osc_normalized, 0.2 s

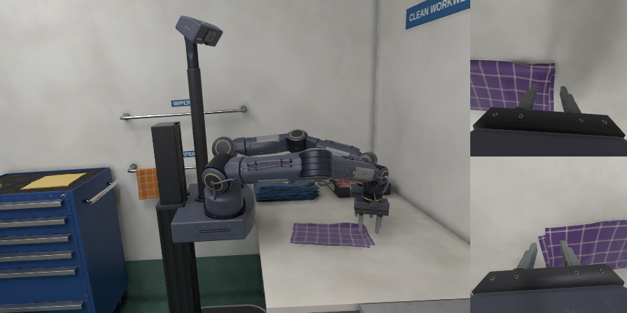R 593 -176 866, -3 10 -99, -97 23 5, 47. L 626 -45 869, -7 -8 -99, 97 -24 -5, 47. Base. Camera 137 -1254 1420, -2 98 -22, 100 1 -7

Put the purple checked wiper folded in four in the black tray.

[0.002, 0.006, 0.000, 0.000, 0.000, 0.000, 0.15, -0.001, 0.007, 0.000, 0.000, 0.000, 0.000, 0.15, 0.000, 0.000, 0.000]
